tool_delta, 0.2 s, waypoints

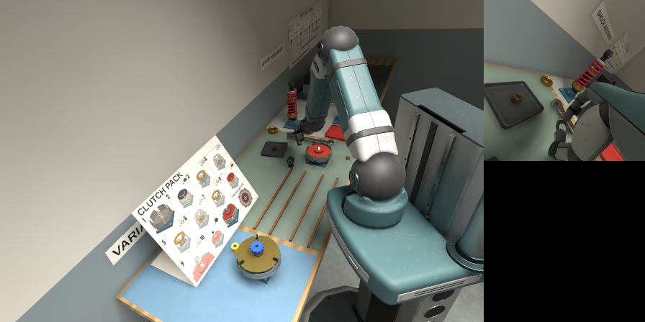R 154 722 1107, -9 97 23, -4 -23 97, 9, tips 18 30 107, 18 62 108, 6 45 63. Base. Camera 809, -8 59 81, 99 13 0

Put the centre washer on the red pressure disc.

R429455478494497507491t499504498i501493497m500500500 B500500500
